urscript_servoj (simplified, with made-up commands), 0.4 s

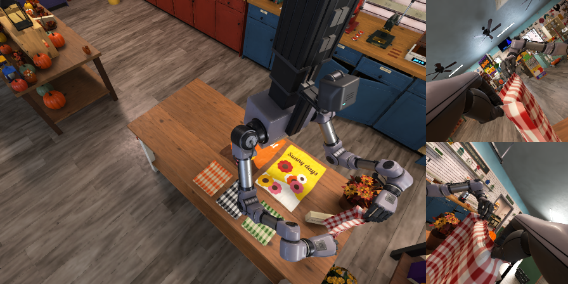R joints 31 12 110 74 -88 -35, 556 -114 453, 20 54 -82, 28 77 57, 0, tips 13 42 125, 21 51 126, 5 51 126, -11 47 122, -28 49 109. L joints 31 13 110 75 -88 -35, 556 118 454, 19 -54 -82, -28 77 -57, 0, tips 14 -41 125, 21 -53 126, 5 -54 127, -11 -47 122, -28 -48 110. Torso joints 598. Base. Camera 499 -633 1494, -49 27 -83, 47 88 0
right: servoj([0.5426, 0.2023, 1.9192, 1.2986, -1.5418, -0.6106])
right: rq_move(255)
right: set_thumb([0.013, 0.042, 0.125])
right: set_index([0.021, 0.051, 0.126])
right: set_middle([0.005, 0.051, 0.126])
right: set_ring([-0.011, 0.047, 0.122])
right: set_little([-0.028, 0.049, 0.109])
left: servoj([0.5453, 0.2186, 1.9145, 1.3160, -1.5394, -0.6069])
left: rq_move(255)
left: set_thumb([0.014, -0.041, 0.125])
left: set_index([0.021, -0.053, 0.126])
left: set_middle([0.005, -0.054, 0.127])
left: set_ring([-0.011, -0.047, 0.122])
left: set_little([-0.028, -0.048, 0.110])
set_torso([0.598])
set_base([0.000, 0.000, 0.0000])

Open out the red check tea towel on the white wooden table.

right: servoj([0.5373, 0.2118, 1.9213, 1.3044, -1.5374, -0.6087])
right: rq_move(254)
right: set_thumb([0.018, 0.068, 0.114])
right: set_index([0.020, 0.036, 0.120])
right: set_middle([0.005, 0.044, 0.122])
right: set_ring([-0.011, 0.046, 0.122])
right: set_little([-0.029, 0.050, 0.109])
left: servoj([0.5382, 0.2166, 1.9198, 1.3106, -1.5393, -0.6058])
left: set_thumb([0.018, -0.064, 0.115])
left: set_index([0.020, -0.040, 0.121])
left: set_middle([0.005, -0.046, 0.122])
left: set_ring([-0.010, -0.047, 0.121])
left: set_little([-0.029, -0.049, 0.109])
set_base([-0.016, -0.006, -0.0391])
